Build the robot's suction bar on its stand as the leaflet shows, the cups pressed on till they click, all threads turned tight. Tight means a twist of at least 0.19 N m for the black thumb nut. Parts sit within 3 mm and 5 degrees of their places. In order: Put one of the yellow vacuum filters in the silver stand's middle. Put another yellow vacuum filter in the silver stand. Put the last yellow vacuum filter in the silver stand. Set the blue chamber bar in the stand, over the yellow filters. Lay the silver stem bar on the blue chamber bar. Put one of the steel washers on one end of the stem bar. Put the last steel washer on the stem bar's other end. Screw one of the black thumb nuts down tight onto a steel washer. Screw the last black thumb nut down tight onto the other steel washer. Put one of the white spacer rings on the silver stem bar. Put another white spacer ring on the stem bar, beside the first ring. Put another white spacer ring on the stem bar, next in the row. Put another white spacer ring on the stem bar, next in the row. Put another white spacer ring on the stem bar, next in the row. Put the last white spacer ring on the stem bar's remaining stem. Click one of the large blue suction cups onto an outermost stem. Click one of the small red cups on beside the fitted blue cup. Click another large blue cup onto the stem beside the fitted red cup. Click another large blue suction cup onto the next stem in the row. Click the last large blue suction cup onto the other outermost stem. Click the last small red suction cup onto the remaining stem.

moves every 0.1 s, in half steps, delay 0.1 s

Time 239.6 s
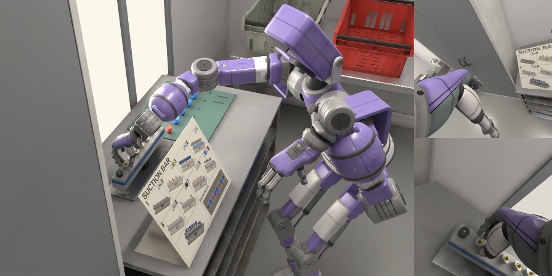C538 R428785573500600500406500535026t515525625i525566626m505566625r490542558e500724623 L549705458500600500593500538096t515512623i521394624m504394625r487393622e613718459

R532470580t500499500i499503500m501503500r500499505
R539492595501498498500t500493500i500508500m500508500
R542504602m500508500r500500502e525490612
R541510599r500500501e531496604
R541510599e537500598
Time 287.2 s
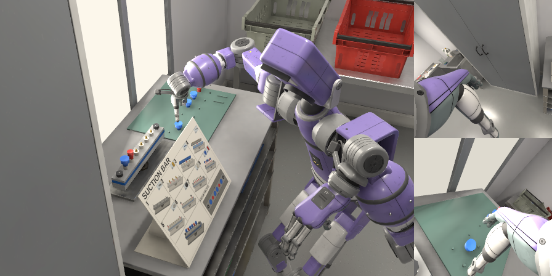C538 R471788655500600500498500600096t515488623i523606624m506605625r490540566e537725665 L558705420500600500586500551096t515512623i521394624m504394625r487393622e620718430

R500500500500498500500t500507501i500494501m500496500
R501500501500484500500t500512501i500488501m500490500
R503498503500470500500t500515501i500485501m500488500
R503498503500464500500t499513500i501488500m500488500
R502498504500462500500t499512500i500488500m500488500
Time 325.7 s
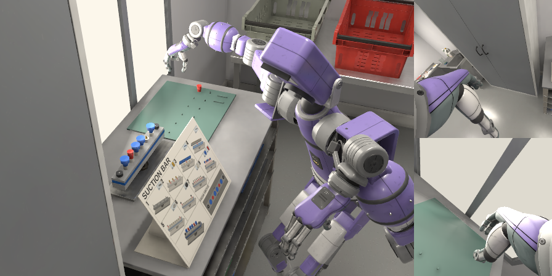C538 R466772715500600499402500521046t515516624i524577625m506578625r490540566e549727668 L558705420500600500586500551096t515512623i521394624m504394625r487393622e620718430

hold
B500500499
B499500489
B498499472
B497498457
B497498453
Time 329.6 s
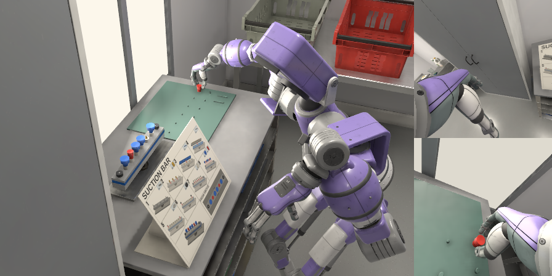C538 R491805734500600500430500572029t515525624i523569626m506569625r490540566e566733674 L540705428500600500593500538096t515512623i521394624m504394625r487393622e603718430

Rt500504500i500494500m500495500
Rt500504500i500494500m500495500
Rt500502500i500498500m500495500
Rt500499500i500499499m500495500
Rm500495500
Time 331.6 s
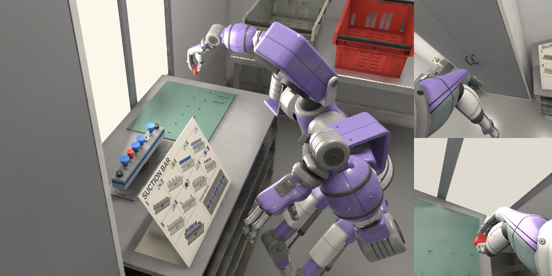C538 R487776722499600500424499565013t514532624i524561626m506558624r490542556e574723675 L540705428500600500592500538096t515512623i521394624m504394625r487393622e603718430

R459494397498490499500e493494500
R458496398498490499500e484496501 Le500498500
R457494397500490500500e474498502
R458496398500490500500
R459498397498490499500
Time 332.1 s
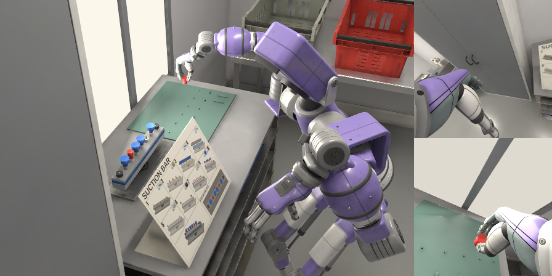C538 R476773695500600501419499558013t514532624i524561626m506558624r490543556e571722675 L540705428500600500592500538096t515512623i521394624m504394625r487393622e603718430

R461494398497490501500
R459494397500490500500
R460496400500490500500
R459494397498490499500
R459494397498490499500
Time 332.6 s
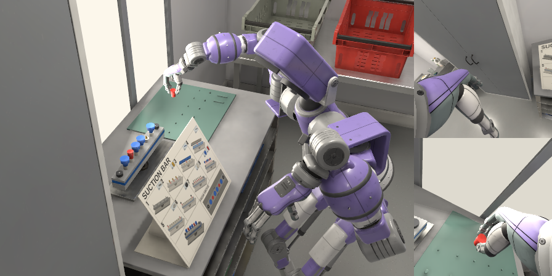C538 R465772667500600501414499550013t514532624i524561626m506558624r490543556e560720675 L540705428500600500592500538096t515512623i521394624m504394625r487393622e603718430

R460496400500490500500
R458496396499490502500
R458494398499490502500
R460494400500490500500i497484494m500493497
R460496400500490500500
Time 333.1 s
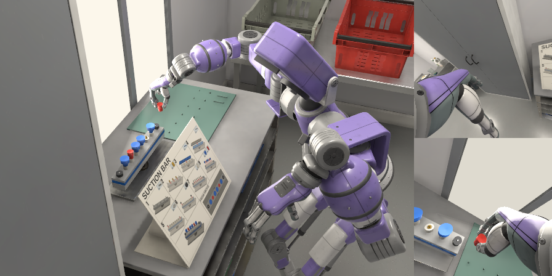C538 R454770639499600500409499542013t514532624i524561626m506558624r490543556e540720670 L540705428500600500592500538096t515512623i521394624m504394625r487393622e603718430

R462498401500490500500
R466512411500492500500
R471526426e441500462
R480532455500498500500
R491526484
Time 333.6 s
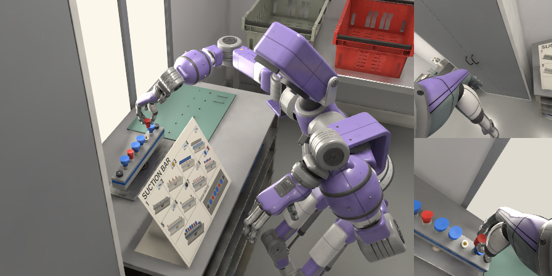C538 R444773615500600500407500536013t514532624i525561626m506559624r490543556e521721660 L540705428500600500593500538096t515512623i521394624m504394625r487393622e603718430

R501522498
R503514499
hold
hold
hold
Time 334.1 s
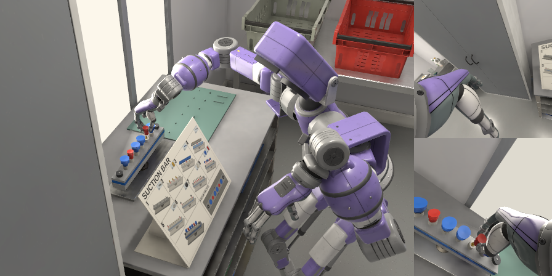C538 R444777613500600500406500535013t514532624i525561626m506559625r490543556e519722658 L540705428500600500593500538096t515512623i521394624m504394625r487393622e603718430

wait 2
R497502498
R496504495
R496510495
R498512499
R500516500
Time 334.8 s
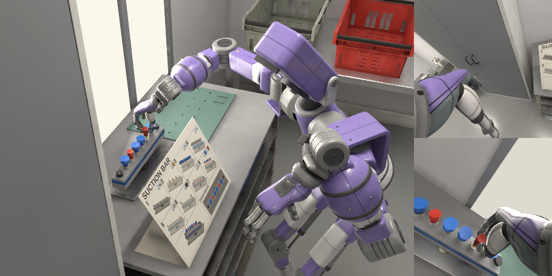C538 R443779612500600500406500535013t514532624i525561626m506559625r490543556e519722658 L540705428500600500593500538096t515512623i521394624m504394625r487393622e603718430

R502516501
Rt505523492i496483494
R500502500
hold
hold
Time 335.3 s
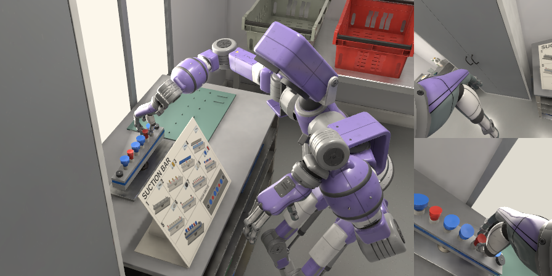C538 R443781612500600500406500535013t515532624i524561626m506559624r490543556e519723658 L540705428500600500593500538096t515512623i521394624m504394625r487393622e603718430

hold
R500502500t505527489i497481492m500491496
R500506500t507538481i496475488m499486493
R500510500t507539480i496474488m499485493
R500512500t507539480
R500512500
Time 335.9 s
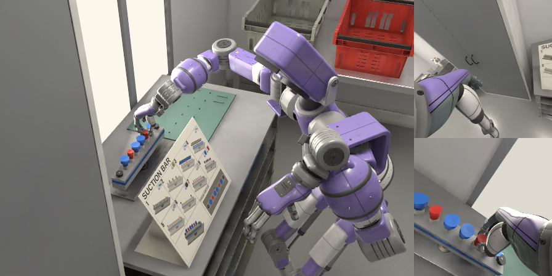C538 R443782612500600500406500535012t515533624i522562626m505558624r490543556e518723658 L540705428500600500593500538096t515512623i521394624m504394625r487393622e603718430

R500518500
R500522500
R497502501500500500500
R498500499t505539480i499476490m500484491
hold
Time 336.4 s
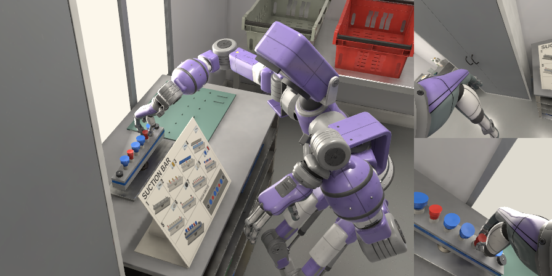C538 R443782612499600500406499535012t516533624i520562626m505558625r490543556e519723658 L540705428500600500593500538096t515512623i521394624m504394625r487393622e603718430

hold
hold
hold
R499500494498500499500
R499498494
R499494494500498500500
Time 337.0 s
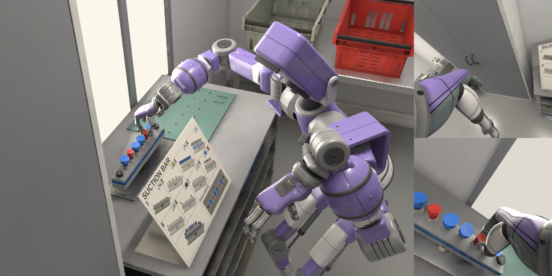C538 R443782613500600500407500535012t517532624i518562626m507558625r490543556e519723658 L540705429500600500593500538096t515512623i521394624m504394625r487393622e603718430

Rt502539480m498483490
hold
hold
hold
R499496497t502530487i503479492m499487493
R499498497t500511497i501493498m500495498
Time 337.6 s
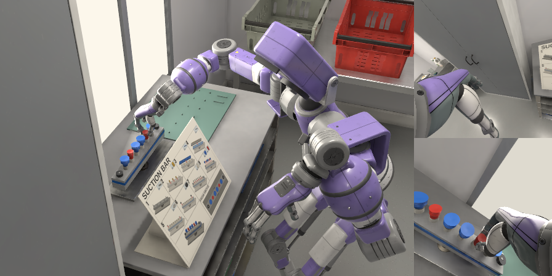C538 R443782612500600500406500535012t516533624i517563626m506558625r490543556e519723658 L540705429500600500593500538096t515512623i521394624m504394625r487393622e603718430

Rt500499500i499500500m500501500
Rt500499500i498501500m501502500
Rt500498500i499501500m500502500
Rt500498500i499502500m500503500
Rt500495499i499505499m500507500r500499502
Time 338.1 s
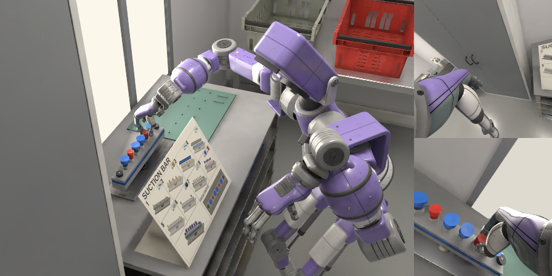C538 R443782612500600500406500535018t516530624i518565627m505560625r490543556e519723658 L540705428500600500593500538096t515512623i521394624m504394625r487393622e603718430

Rt499491500i501509499m501514500r500499505
Rt499492500i503507499m501515500r500499505
R500498500m501508500r500499506
R500484500i502500500m500501500r500499505
R500464500i503499500r500499504
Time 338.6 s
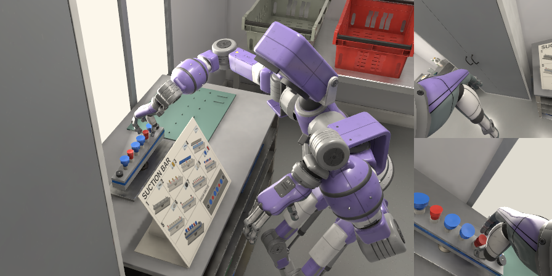C538 R443782612500600500406500535039t515521624i520574625m506575625r490541563e519723658 L540705428500600500593500538096t515512623i521394624m504394625r487393622e603718430

R502442501
R507428497i502500500r500500501
R526424491
R546428483
R558446479
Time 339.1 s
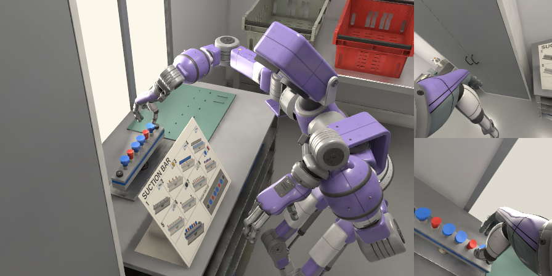C538 R447765611499600500406499535038t515520624i523573625m506573625r490540566e520720659 L540705428500600500593500538096t515512623i521394624m504394625r487393622e603718430

R561464479
R546480483
R528488490
R516494494
R511496495
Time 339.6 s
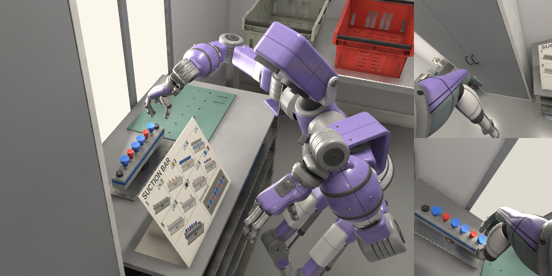C538 R458757606499600500406499535038t515520624i523573625m506573625r490540566e523719661 L540705428500600500593500538096t515512623i521394624m504394625r487393622e603718430

hold
hold
hold
hold
hold
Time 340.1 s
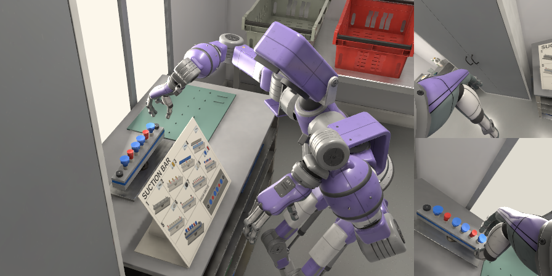C538 R459757606500600500406500535038t515520624i523573625m506573625r490540566e523719661 L540705428500600500593500538096t515512623i521394624m504394625r487393622e603718430

hold
hold
hold
hold
hold
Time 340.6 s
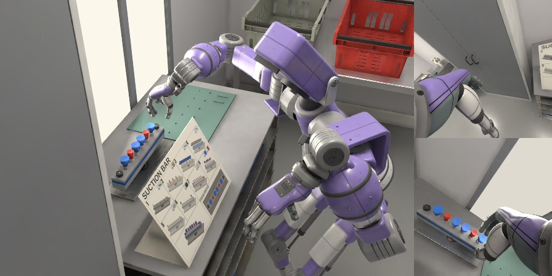C538 R459757606500600500406500535038t515520624i523573625m506573625r490540566e523719661 L540705428500600500593500538096t515512623i521394624m504394625r487393622e603718430

done
